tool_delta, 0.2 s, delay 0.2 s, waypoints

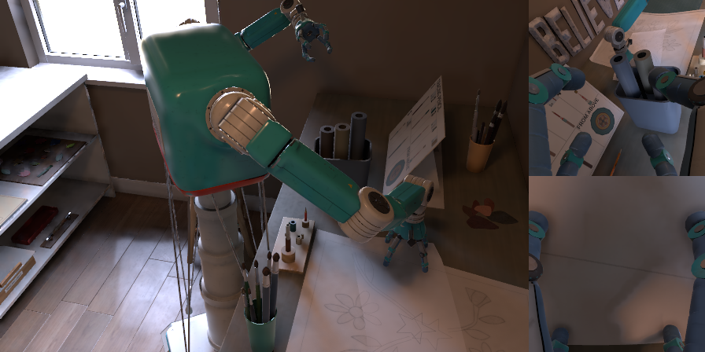R 361 1016 1014, -3 100 -8, -52 5 85, 126, tips 0 -73 123, 72 0 123, 0 72 123, -75 0 122. L 151 608 1526, 34 30 -89, -81 -38 -44, 69, tips 0 41 123, 41 0 123, 0 -41 123, -41 0 123. Base. Camera 1031, -2 59 81, 100 4 0

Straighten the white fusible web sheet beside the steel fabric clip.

R521523506501502499500t500500500i500500500m500501499r507500503 L501499500500500500501t500501500i500500500m500500500r500500500 B500500500
